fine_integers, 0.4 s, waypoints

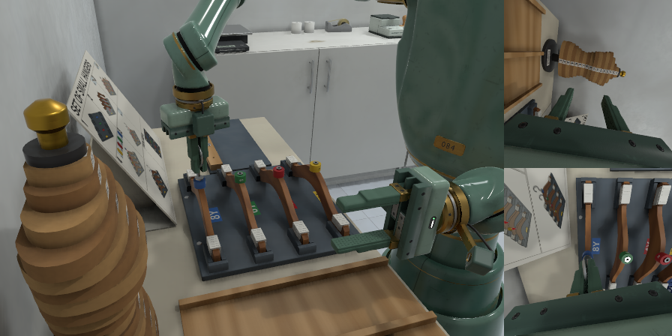R 556 -257 132, 0 0 -100, -99 12 0, 3. L 540 78 189, 93 -36 0, 0 1 100, 52. Base. Camera 869 322 487, -53 -70 -49, -80 60 0
55614,-25657,13186,20772,-23540,25,325,54045,7800,18894,13576,9345,9294,5210,0,0,0

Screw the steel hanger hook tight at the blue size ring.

55630,-25708,13072,21826,-22526,17,5818,54026,7778,18893,13577,9344,9296,5210,-2,18,3
